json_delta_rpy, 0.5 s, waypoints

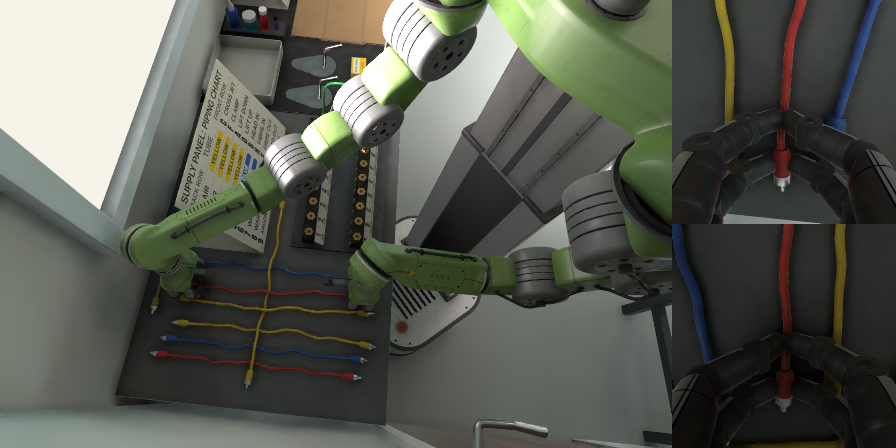R 634 -215 814, -3 3 -100, 66 75 0, 0, tips 19 -5 147, 18 8 147, -18 11 145, -18 -11 145. L 323 20 815, 5 -3 -100, -54 -84 0, 0, tips 18 3 147, 18 -7 147, -18 -12 146, -18 10 145. Base. Camera 511 161 1776, -24 -31 -92, -84 55 3

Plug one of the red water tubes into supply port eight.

{"right": {"position": {"x": -1.7, "y": 0.1, "z": 5.4}, "rotation": {"roll": 0.1, "pitch": 0.4, "yaw": 0.0}, "thumb": {"thumb_x": 0.0, "thumb_y": 34.6, "thumb_z": -26.1}, "index": {"index_x": 0.0, "index_y": -47.5, "index_z": -40.0}, "middle": {"middle_x": 0.0, "middle_y": -44.7, "middle_z": -34.5}, "ring": {"ring_x": 0.0, "ring_y": 44.9, "ring_z": -34.2}}, "left": {"position": {"x": -0.3, "y": -0.1, "z": 5.3}, "rotation": {"roll": 0.0, "pitch": 0.2, "yaw": 0.1}, "thumb": {"thumb_x": -0.1, "thumb_y": -34.1, "thumb_z": -26.6}, "index": {"index_x": 0.0, "index_y": 47.1, "index_z": -41.0}, "middle": {"middle_x": 0.0, "middle_y": 45.6, "middle_z": -34.6}, "ring": {"ring_x": 0.0, "ring_y": -44.8, "ring_z": -34.6}}, "base": {"forward": 0.1, "left": 0.1, "turn_left": 0.0}}
